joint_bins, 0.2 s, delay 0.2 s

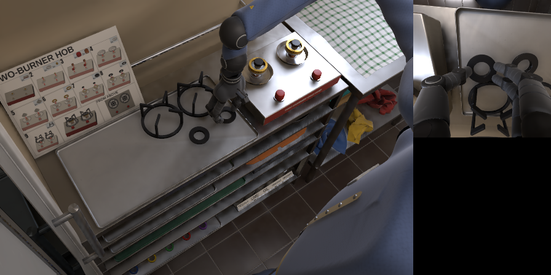R joints 96 42 -118 116 -66 -7 83, 642 -221 63, 0 0 -100, 19 98 0, 45, tips 0 -33 177, 15 34 178, -15 34 178. Torso joints 837. Base. Camera 143 457 1229, 34 -40 -85, -71 -70 4

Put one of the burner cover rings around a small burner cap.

136 136 131 133 121 135 125 50 128 128 128 128 128 128 128 128 128 128 128 128 128
